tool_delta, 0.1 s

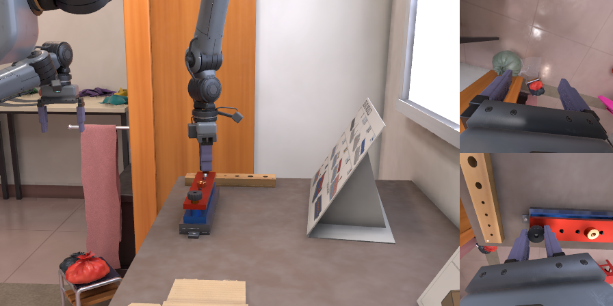R -65 368 1304, 0 100 0, 17 0 -99, 32. L -482 286 1406, 0 100 0, -100 0 -5, 94. Base. Camera 466, 0 25 97, 100 0 0

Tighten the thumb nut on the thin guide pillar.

R500500500500500503469 L500500500 B500500500
